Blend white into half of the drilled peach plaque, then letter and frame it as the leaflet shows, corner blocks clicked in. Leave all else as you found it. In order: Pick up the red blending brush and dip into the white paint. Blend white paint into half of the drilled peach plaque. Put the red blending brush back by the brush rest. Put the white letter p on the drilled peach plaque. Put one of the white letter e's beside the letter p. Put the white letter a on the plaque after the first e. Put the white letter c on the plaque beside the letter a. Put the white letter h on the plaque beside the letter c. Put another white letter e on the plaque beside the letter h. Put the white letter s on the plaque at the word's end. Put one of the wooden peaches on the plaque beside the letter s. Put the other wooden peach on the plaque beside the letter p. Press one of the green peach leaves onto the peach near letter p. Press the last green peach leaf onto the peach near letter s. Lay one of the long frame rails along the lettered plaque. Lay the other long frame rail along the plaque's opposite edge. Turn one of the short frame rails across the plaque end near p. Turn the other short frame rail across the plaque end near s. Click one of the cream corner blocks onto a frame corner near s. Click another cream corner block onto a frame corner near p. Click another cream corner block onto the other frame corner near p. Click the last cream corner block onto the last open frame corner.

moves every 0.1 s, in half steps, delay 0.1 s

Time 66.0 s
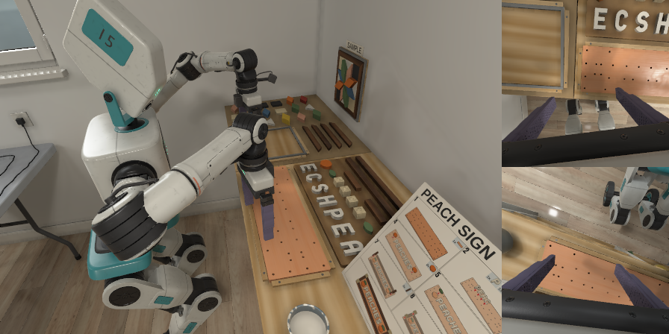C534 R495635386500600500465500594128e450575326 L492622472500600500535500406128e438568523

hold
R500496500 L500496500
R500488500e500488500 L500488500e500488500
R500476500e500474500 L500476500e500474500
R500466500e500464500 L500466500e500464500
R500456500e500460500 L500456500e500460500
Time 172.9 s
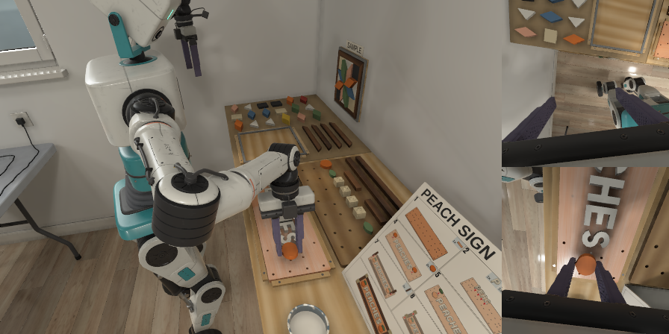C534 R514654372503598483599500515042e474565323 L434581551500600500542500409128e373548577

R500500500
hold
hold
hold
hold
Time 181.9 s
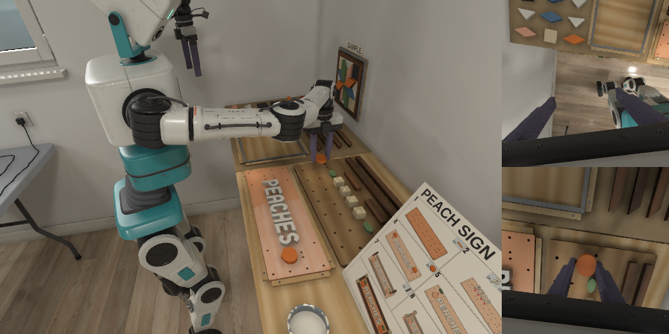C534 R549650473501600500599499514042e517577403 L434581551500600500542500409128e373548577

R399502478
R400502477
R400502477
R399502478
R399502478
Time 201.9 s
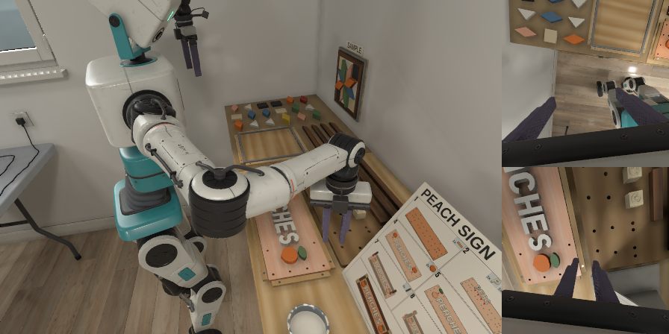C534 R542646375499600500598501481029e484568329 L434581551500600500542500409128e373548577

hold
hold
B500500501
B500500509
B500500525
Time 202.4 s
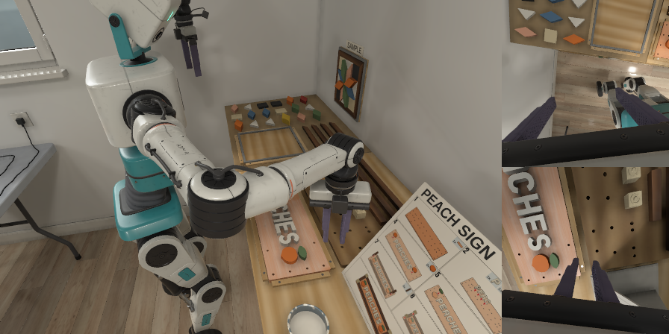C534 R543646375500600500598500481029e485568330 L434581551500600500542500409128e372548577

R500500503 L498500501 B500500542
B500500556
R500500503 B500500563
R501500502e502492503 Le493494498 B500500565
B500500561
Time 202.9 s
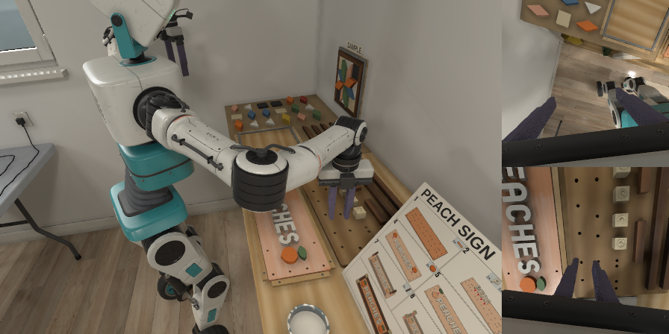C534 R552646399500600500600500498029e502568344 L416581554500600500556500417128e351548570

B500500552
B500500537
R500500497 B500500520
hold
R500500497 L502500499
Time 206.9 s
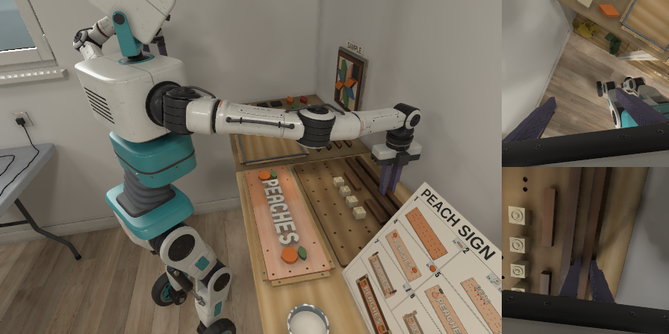C534 R599657431500600500599500514019e532577401 L397581555500600500569500428128e330547559

hold
R500490500
R500478500
R500464500
R494456499
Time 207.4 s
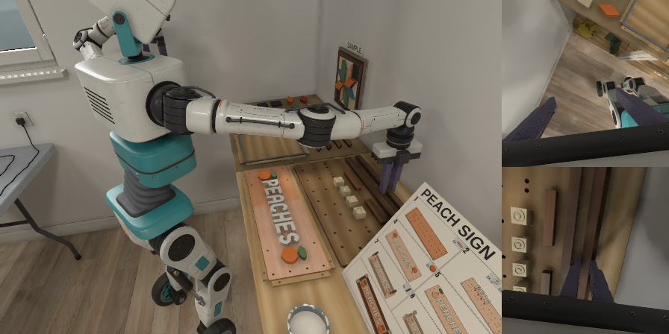C534 R599654431500600500599500514019e532575399 L397581555500600500569500428128e330547559

R476458498
R451468492
R424482489
R405494486
R394500485
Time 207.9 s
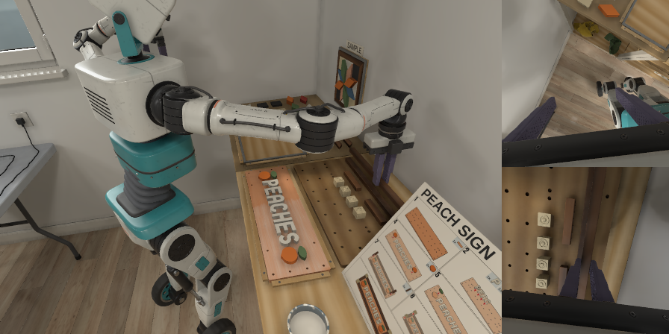C534 R587646429502600500599498514019e527571379 L397581555500600500569500428128e330547559

R392500486
R395500486
R395502486
R394502485
R394500485
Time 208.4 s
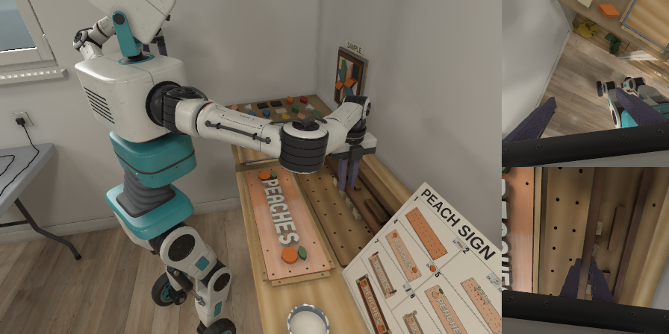C534 R558646425502600500599498514019e516567361 L397581555500600500569500428128e330547559

R395500486
R396502485
R408504487
R424508489
R451520492
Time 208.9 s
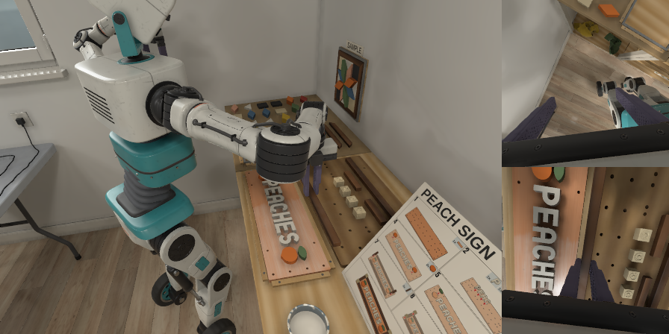C534 R534646422501600500599499514019e508564352 L397581555500600500569500428128e330547559

R476530498500500503500
R492534499
R498528501
R500516500
R500504500
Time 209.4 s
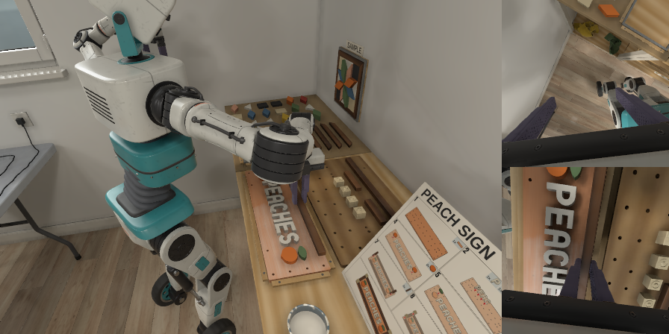C534 R527653421500600500599500514019e508564352 L397581555500600500569500428128e330547559

hold
hold
R500500500
R500504500
R498508501
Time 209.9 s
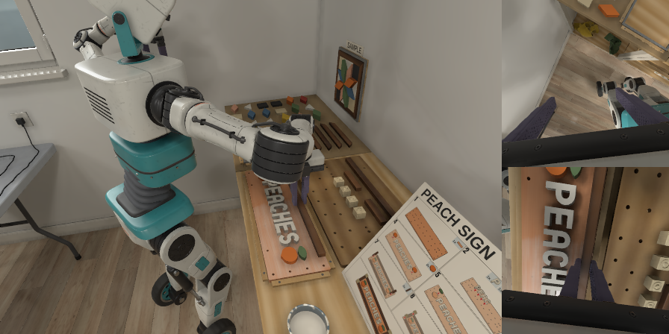C534 R527654421500600500599500514019e508564351 L397581555500600500569500428128e330547559

R498508501
R500508500
R500508500
R500510500
R500510500
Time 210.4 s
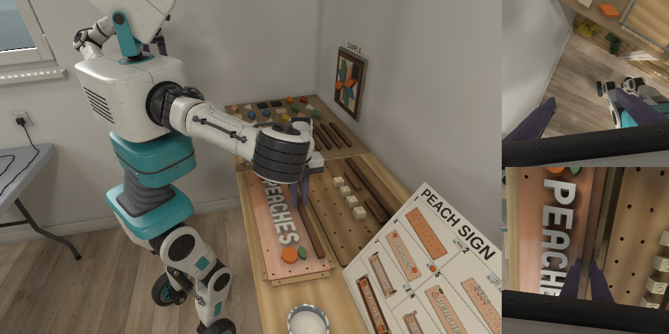C534 R527656421500600500599500514019e509564352 L397581555500600500569500428128e330547559

R500506500
hold
hold
R500502500500500500510
hold
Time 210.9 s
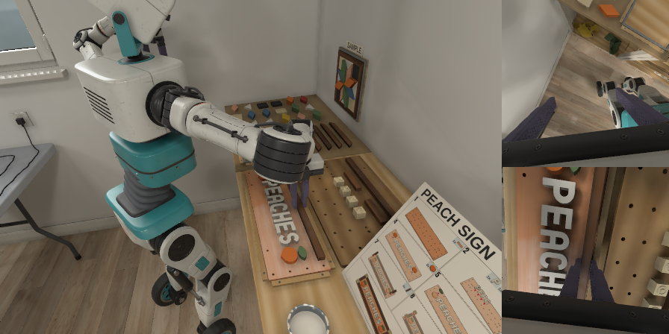C534 R527657421500600500599500514019e509564352 L397581555500600500569500428128e330547559

hold
hold
hold
hold
hold
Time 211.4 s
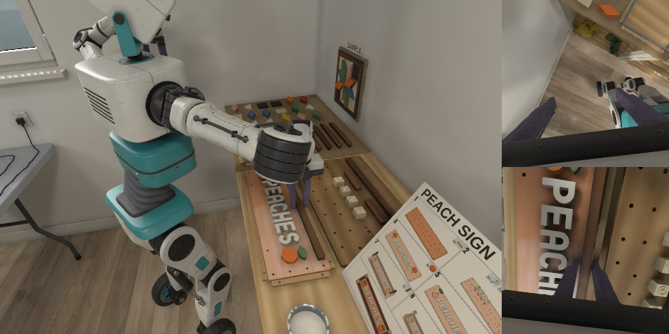C534 R527657421500600500599500514029e509564352 L397581555500600500569500428128e330547559

hold
R500484500
R502468499
R513452500
R529446506
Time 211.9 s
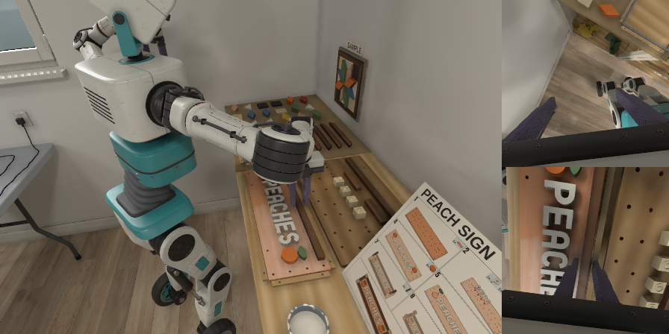C534 R527653421500600500599500514029e508563351 L397581555500600500569500428128e330547559

R563462510
R592486513
R606498515
R606500515
R606500515e542514549
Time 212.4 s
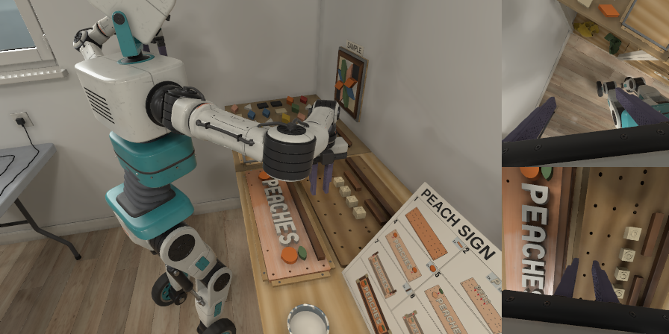C534 R549646424499600500599501514029e515567359 L397581555500600500569500428128e330547559

R608500514e542506553
R609500516e538512561
R608500514e536516565
R602504513e538510574
R594506512
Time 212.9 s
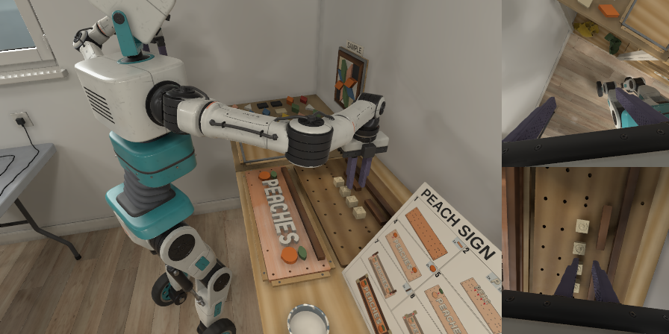C534 R575646428499600500599501514029e524570373 L397581555500600500569500428128e330547559

R566514508
R535522504
R514516499
R504506499
hold
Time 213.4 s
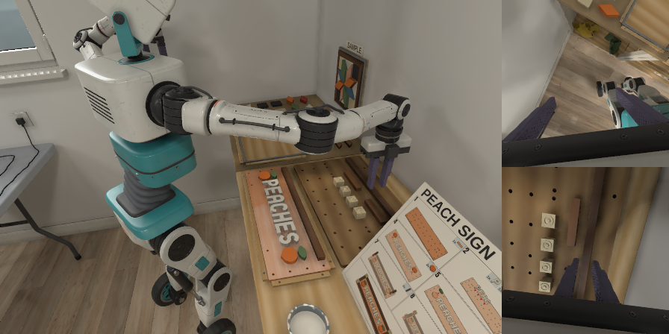C534 R589649430499600500599501514029e529572386 L397581555500600500569500428128e330547559

hold
R500508500
R500516500
R500526500
R500532500
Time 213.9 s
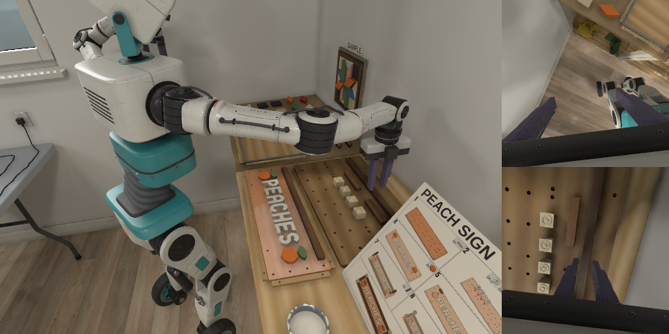C534 R589651430500600500599500514029e529573386 L397581555500600500569500428128e330547559

R500528500
R500520500
R500510500
hold
hold
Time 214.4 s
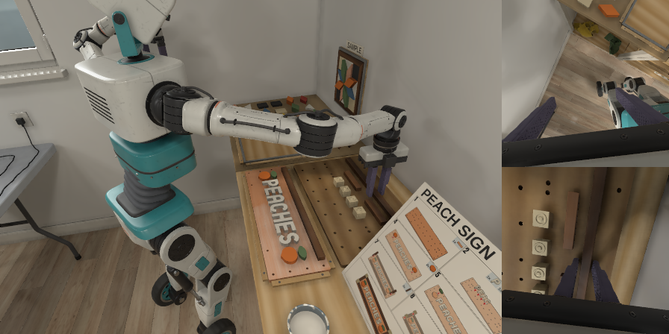C534 R589657430500600500599500514029e529575387 L397581555500600500569500428128e330547559

R500500500500500500479
hold
hold
hold
hold
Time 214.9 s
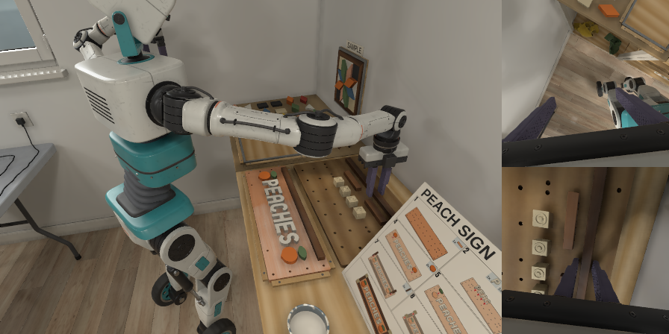C534 R589657430500600500599500514021e529575387 L397581555500600500569500428128e330547559

hold
hold
hold
R500490500
R500478500
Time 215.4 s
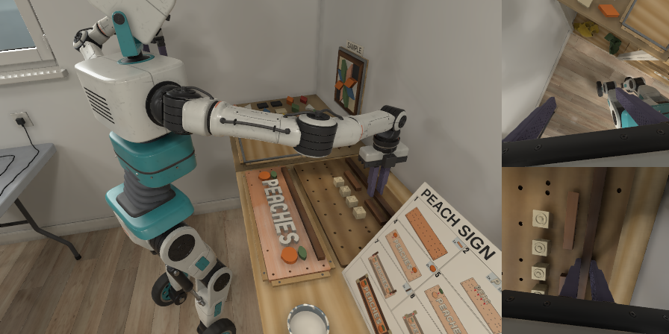C534 R589657430500600500599500514019e529575387 L397581555500600500569500428128e330547559

R500462500
R496452501
R470458503500498500500
R441470504500496500500
R416484508500494500500
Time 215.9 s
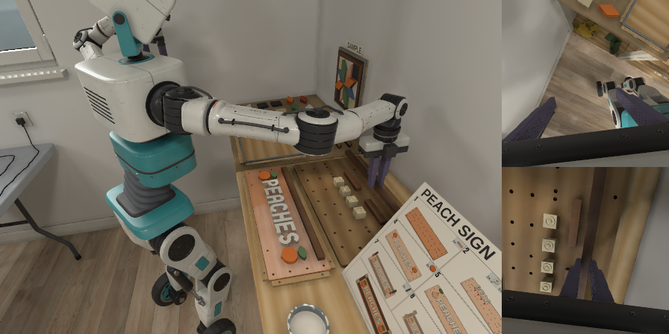C534 R585647430501600500599499516019e527571380 L397581555500600500569500428128e330547559

R400494510501494502500
R390500510500494503500
R390502510500494503500
R390502510501494504500
R390500510501494504500
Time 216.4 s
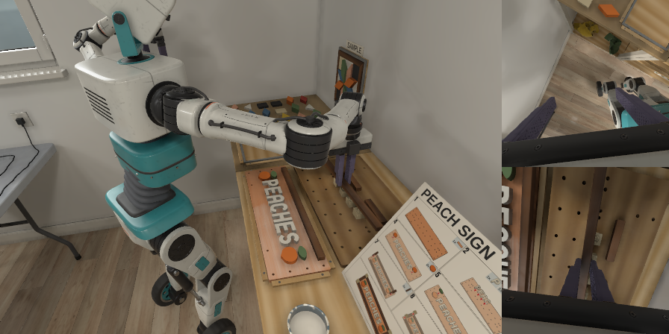C534 R560646432501600499598499521019e522569368 L397581555500600500569500428128e330547559

R390500510501492502500
R390500510501492502500
R390500510500494503500
R390502510500494503500
R394502509500494503500
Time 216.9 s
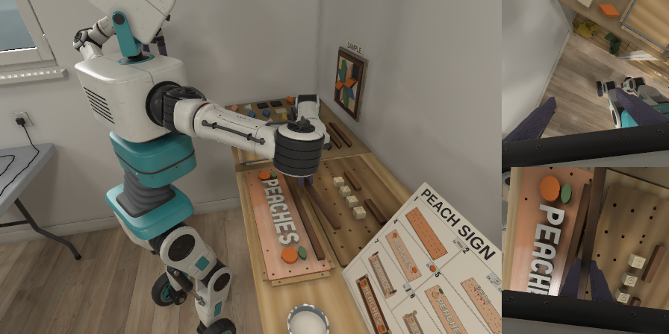C534 R528646435501600500596499527019e517568361 L397581555500600500569500428128e330547559

R404500509500494503500
R426500508
R454500505501498502500
R477500502501498502500
hold
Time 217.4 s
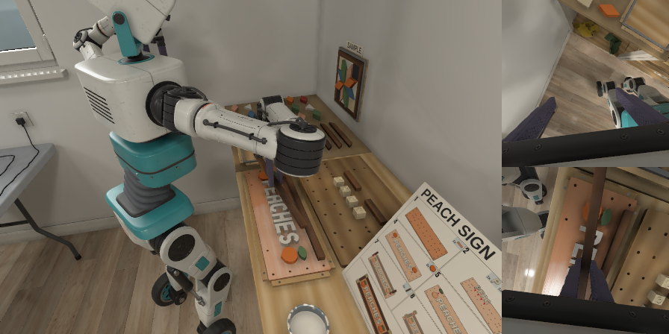C534 R509646437500600500595500531019e518569362 L397581555500600500569500428128e330547559

hold
hold
B500500496
B500500483
B500500466
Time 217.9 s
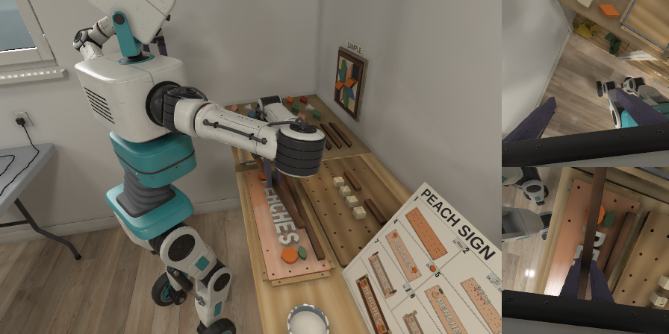C534 R508646436500600500595500530019e516569360 L398581555500600500569500427128e333547560

R502500499 B500500451
R500500497 L503500500 B500500441
L503500500 B500500435
L502500499 B500500436
B500500442
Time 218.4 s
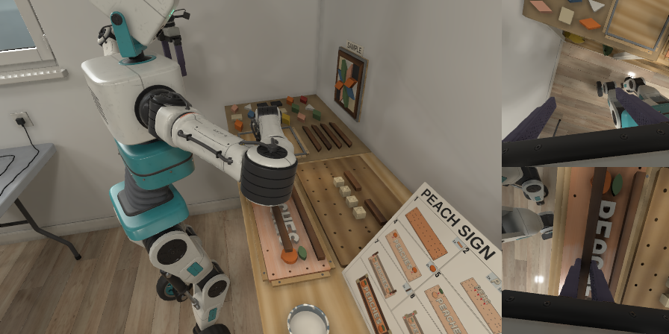C534 R504646414500600500599500510019e495569337 L422581554500600500552500415128e360547573

B500500454
L498500501 B500500469
B500500486
R501500502 L497500502
hold
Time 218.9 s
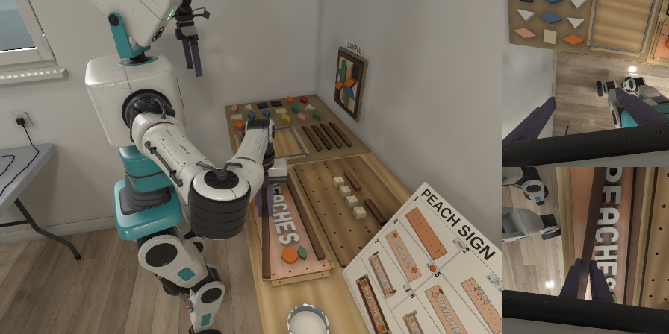C534 R500646402500600501600500498019e484569329 L435581550500600500541500409128e373547577

hold
R500498500
hold
hold
hold
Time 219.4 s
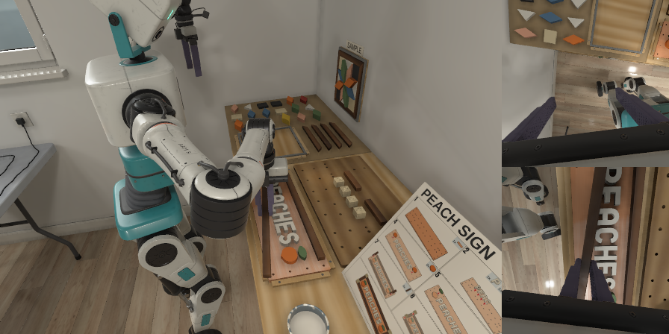C534 R500646402500600500600500498019e484569329 L435581551500600500541500409128e373547577

R494500515500494500500
R487500532500488500500
R478502551500482500500
R476506561500478500500
R480518547500482500500
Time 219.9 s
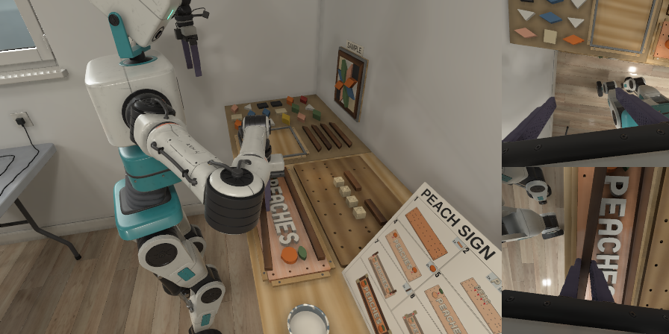C534 R496646411500600500600500508019e494573337 L435581551500600500541500409128e373547577

R489530526500490500500
R494532509
R498528501
R500516500
hold
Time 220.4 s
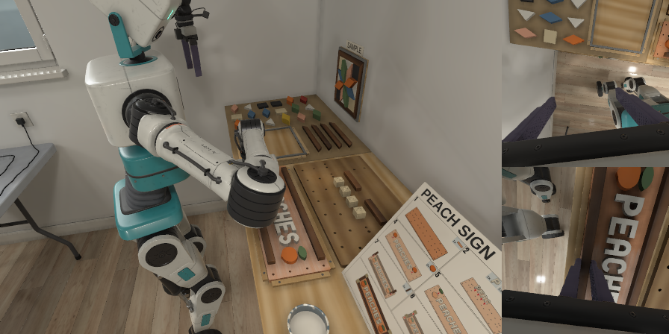C534 R494653416500600500599500515019e497577341 L435581551500600500541500409128e373547577

R500500500
hold
hold
hold
hold
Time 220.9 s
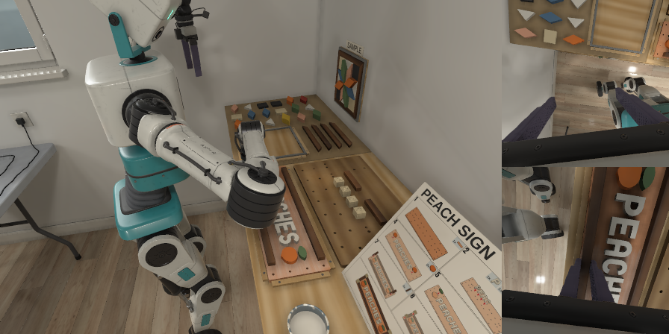C534 R494653416500600500599500515019e497577341 L435581551500600500541500409128e373547577

R500502500
R500506500
R500508500
R500508500
R500510500
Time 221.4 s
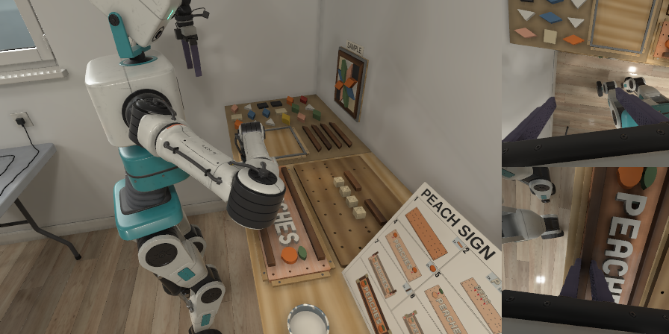C534 R494655416500600500599500515019e497578341 L435581551500600500541500409128e373547577

R500510500
R500508500
R500506500
R500504500
hold
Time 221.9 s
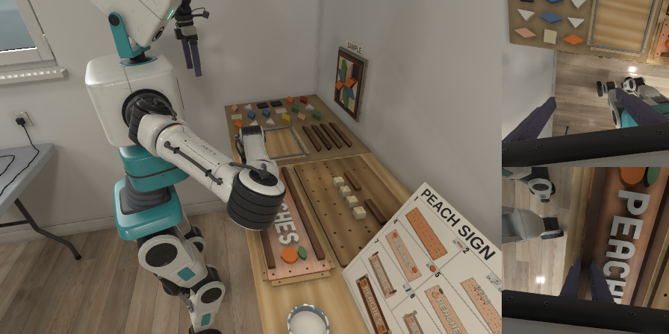C534 R494657416500600500599500515019e497578341 L435581551500600500541500409128e373547577

hold
R500500500
hold
hold
hold
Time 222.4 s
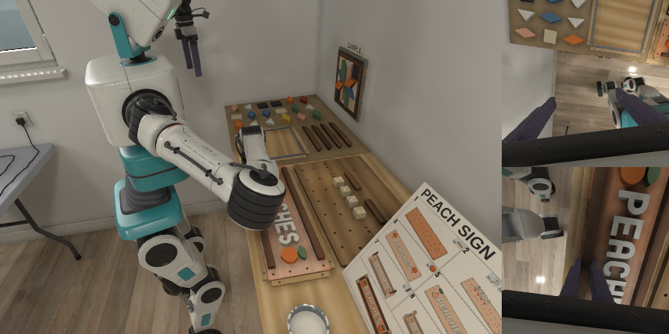C534 R494657416500600500599500515019e497578341 L435581551500600500541500409128e373547577

R500500500500500500510
hold
hold
hold
hold
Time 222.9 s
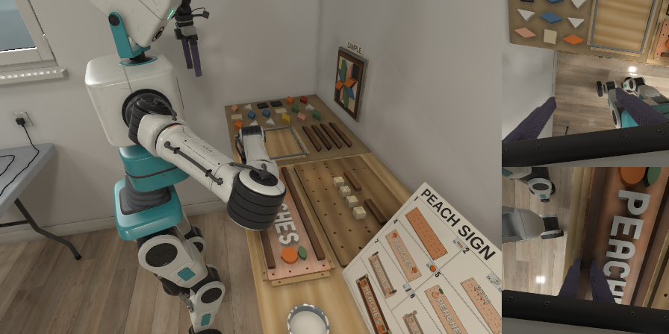C534 R494657416500600500599500515029e497578341 L435581551500600500541500409128e373547577

hold
R500488500
R501474502
R507456502500504500500
R519446506500510500512
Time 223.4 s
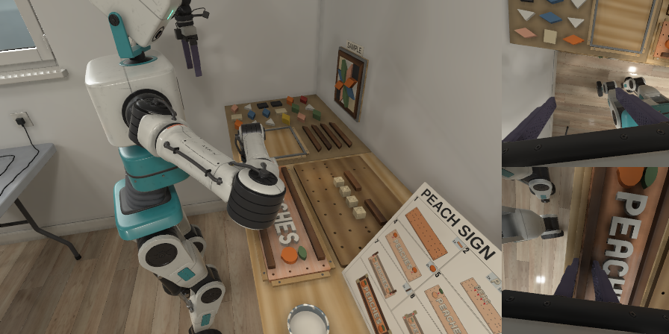C534 R494653416500600500599500514029e497577341 L435581551500600500541500409128e373547577

R547462520500526500500
R576484531500542500523
R591496534500550500500
R592500536500550500525
R593500538500550500500
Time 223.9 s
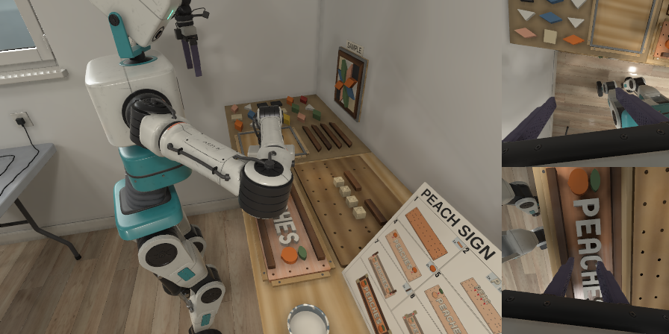C534 R512646423500600500598500481061e503577349 L435581551500600500541500409128e373547577

R595500536500552500510e532500549
R595500536500552497500
R595500536500550497511
R595500536500550497500
R595500536500552497510
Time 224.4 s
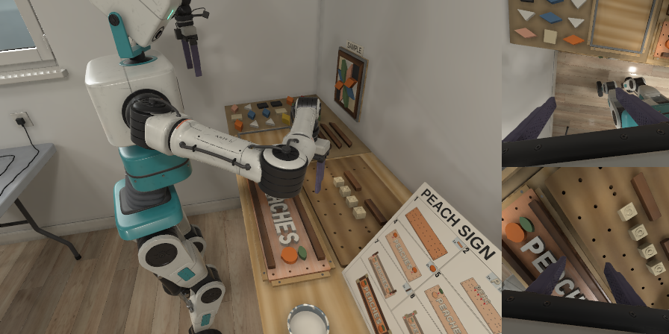C534 R537646433499600500578501438083e512578364 L435581551500600500541500409128e373547577

R595500536500552497500
R595500536500550497511
R595500536500550497500
R595500536499550496509
R588502531499550496500
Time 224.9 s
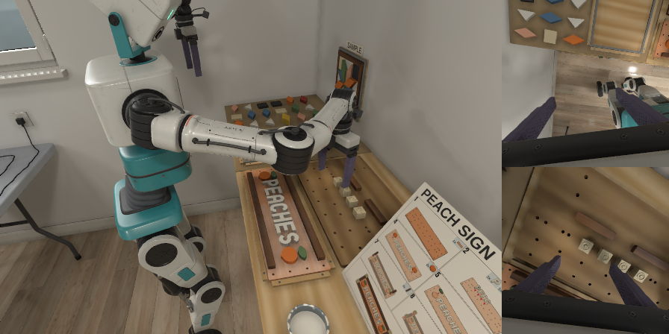C534 R560646442498600500544501410104e516578381 L435581551500600500541500409128e373547577

R575508526500544497500
R550516517500526497500
R526520508
R512514503
hold
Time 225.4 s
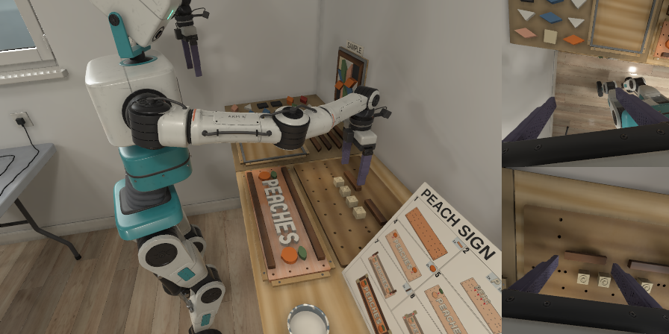C534 R576649448499600501514501401113e517577402 L435581551500600500541500409128e373547577

R500502500499500498500
hold
hold
R502508499
R501516502
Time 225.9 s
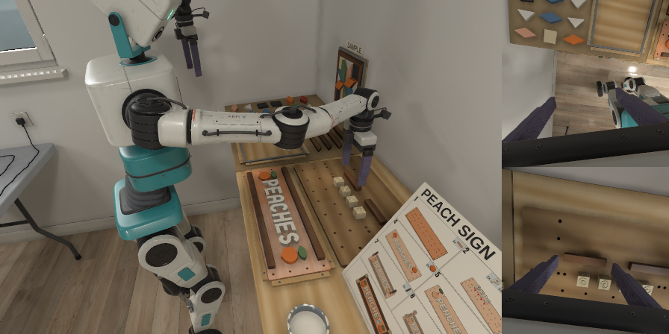C534 R576649448500600500515500401113e517577402 L435581551500600500541500409128e373547577

R501526502
R500530500
R500528500
R500520500
R500510500
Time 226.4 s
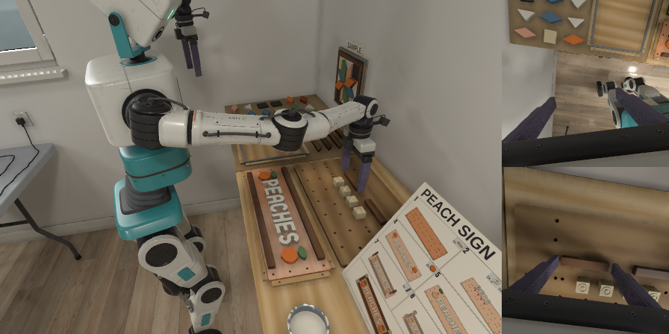C534 R577656448500600500515500401113e516581404 L435581551500600500541500409128e373547577

hold
hold
R500500500500500500475
hold
hold
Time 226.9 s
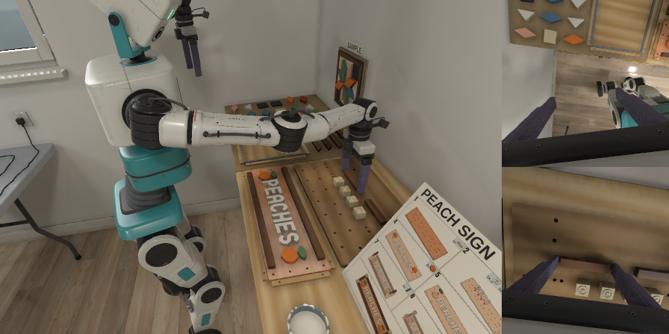C534 R577657448500600500515500401113e516581404 L435581551500600500541500409128e373547577

hold
hold
hold
hold
hold
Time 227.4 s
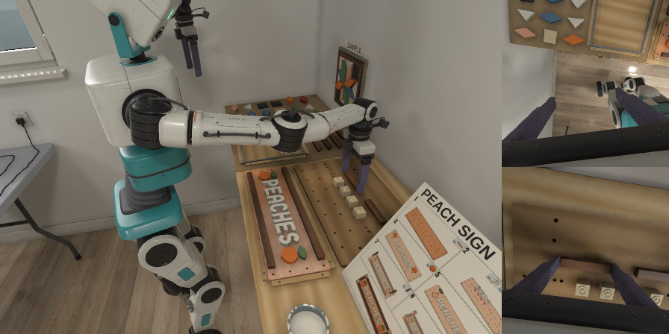C534 R577657448500600500515500401101e516581404 L435581551500600500541500409128e373547577

hold
hold
R500490500
R500478500
R500464500
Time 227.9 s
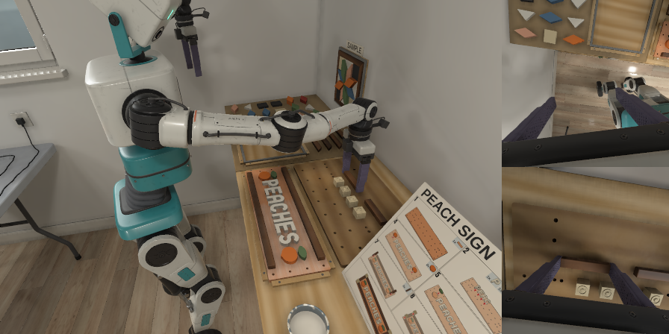C534 R577656448500600500515500401101e516580404 L435581551500600500541500409128e373547577

R497456502500498500500
R480460507500488500500
R459468516500476500500
R434484522500460500500
R414496529500448503500
